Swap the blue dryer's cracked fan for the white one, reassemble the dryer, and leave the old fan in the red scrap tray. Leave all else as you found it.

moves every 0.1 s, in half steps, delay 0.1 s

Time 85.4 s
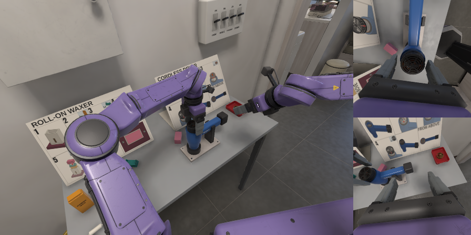C542 R558604375467572561588500548080e655553315 L508620367500600500547500411076e454561303

L500462500500498500500
L500454500506490496500
L502456502512480492500
L500462502516472491500
L494466502518468491500
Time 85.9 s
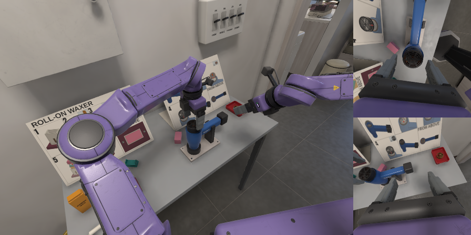C542 R558604375467572561588500548080e655553315 L508611368503600507556504417076e452559300

L486474499520466491500
L478484497520466489504
L472490493520468489500
L466494491520468489500
L464496491518466491500
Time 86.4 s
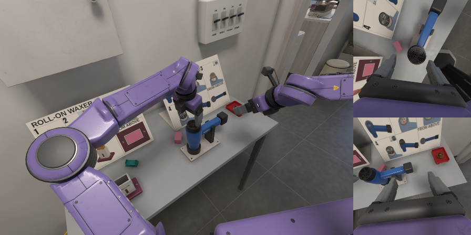C542 R558604375466572561588500548080e655553315 L503607367507597525577511437080e443560291

L464496491518466491500
L464496491518466491500
L462494489520468489500
L460496489520468489500
L460494489520466491500
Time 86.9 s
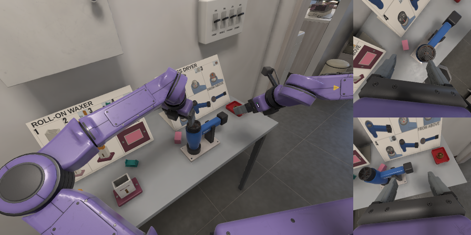C542 R558604375466572561588500548080e655553315 L494606364506591542592511462080e433565280

L462496491518466491500
L462496491518466491500
L462496491518466489500
L460494489520466491500
L460494489520468491500
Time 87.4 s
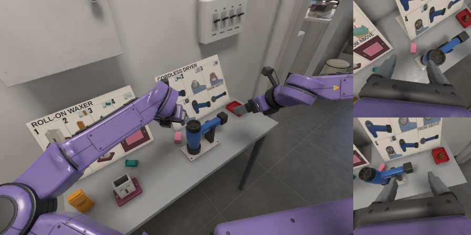C542 R558604375466572561588500548080e655553315 L484605362498581558600506494080e427571271

L462494489520468491500
L464496491516470491500
L470496491514474493500
L478498493510482494500
L486498495508488496500
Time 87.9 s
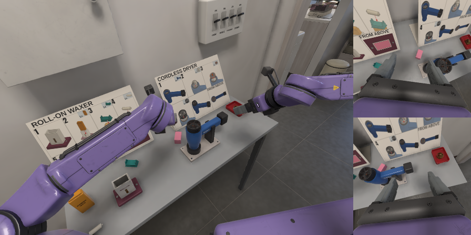C542 R558604375467572561588500548080e655553315 L477604360491574566599500514080e424576264

L492498498504492498500
L496498500
hold
hold
hold
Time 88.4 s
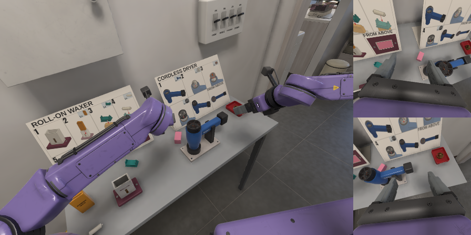C542 R558604375467572561588500548080e655553315 L476604360489573567599499517080e424577263

hold
hold
hold
hold
hold
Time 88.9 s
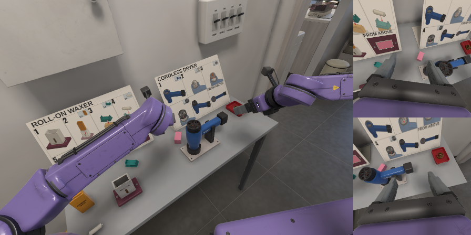C542 R558604375467572561588500548080e655553315 L476604360489573567599499517080e424577263

done
